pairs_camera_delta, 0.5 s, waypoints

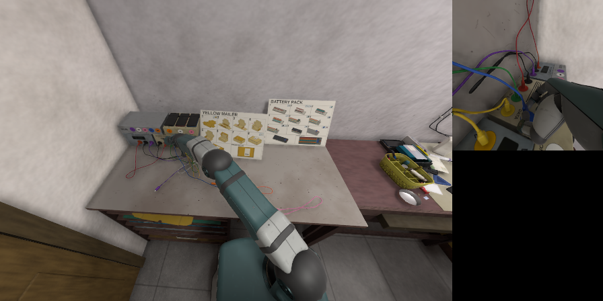R -324 -65 975, 10 -13 99, -100 -3 9, 2, tips 18 34 107, 19 57 108, 7 45 63. Base. Camera 757, 0 -68 -74

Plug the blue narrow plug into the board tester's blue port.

position x=-1 y=-5 z=-2 grip=-2 thumb thumb_x=+2 thumb_y=+19 thumb_z=-11 index index_x=+4 index_y=-18 index_z=-13 middle middle_x=+0 middle_y=+0 middle_z=+0 | base forward=+0 left=+0 turn_left=+0.0
